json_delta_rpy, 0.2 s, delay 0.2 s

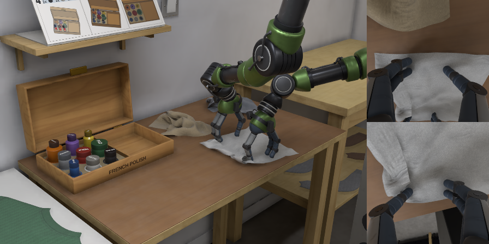R 299 96 837, 0 -2 -100, -16 -99 2, 62, tips 0 -39 145, 12 39 147, -12 39 147. L 479 64 837, 0 2 -100, -15 -99 -2, 62, tips 0 40 145, 12 -39 147, -12 -39 147. Base. Camera -589 1169 1527, 71 -59 -39, -64 -77 1

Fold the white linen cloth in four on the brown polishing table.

{"right": {"position": {"x": 0.4, "y": 0.0, "z": -0.1}, "grip": 0.22, "thumb": {"thumb_x": 0.0, "thumb_y": 9.3, "thumb_z": -2.1}, "index": {"index_x": 0.0, "index_y": -8.2, "index_z": -1.2}, "middle": {"middle_x": 0.0, "middle_y": -7.9, "middle_z": -1.2}}, "left": {"grip": 0.20, "thumb": {"thumb_x": 0.0, "thumb_y": -10.8, "thumb_z": -3.2}, "index": {"index_x": 0.0, "index_y": 8.3, "index_z": -1.2}, "middle": {"middle_x": 0.0, "middle_y": 8.0, "middle_z": -1.2}}}
